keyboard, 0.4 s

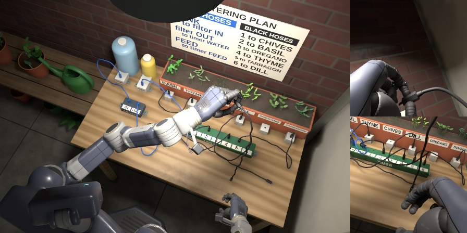R 176 1330 224, -38 91 19, 46 0 89, 29, tips 15 25 124, 24 69 126, 6 69 125, -10 40 66, -21 39 60. L 181 862 450, 85 43 29, -30 87 -40, 2, tips 19 -34 106, 19 -57 108, 6 -46 62, -10 -43 56, -22 -42 51. Base. Camera 2372, -1 91 42, 100 2 0

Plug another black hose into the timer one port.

R> x1 L> a16 f62 w3 k3 j2 x2
